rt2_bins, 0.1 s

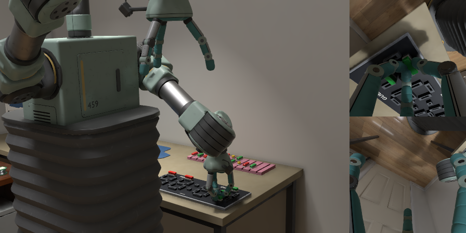R 381 -67 507, 0 0 -100, 0 100 0, 142, tips 0 -82 147, 71 41 147, -71 41 147. L 220 364 35, 0 0 -100, -10 -100 0, 5, tips 0 15 145, 4 -6 143, -6 -6 143. Base. Camera 948 -781 590, -60 77 -21, 79 61 -3

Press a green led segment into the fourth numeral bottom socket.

0 128 127 128 128 128 128 0 128 128 128 128 128 128 128 128 128 128 128 125 129 128 128 179 128 128 128 128 128 128 128 128 128 128 128 128
